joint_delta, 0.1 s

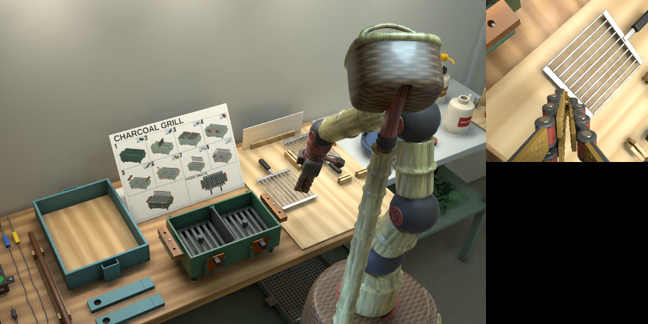R joints 14 -18 27 126 -3 29 -54, 423 -103 960, 27 -9 -96, 64 -73 25, 2. Torso joints 126. Base. Camera -554 1023 2216, 59 -52 -62, -63 -77 5

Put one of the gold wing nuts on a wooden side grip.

R432523469468526617416498 B500500500
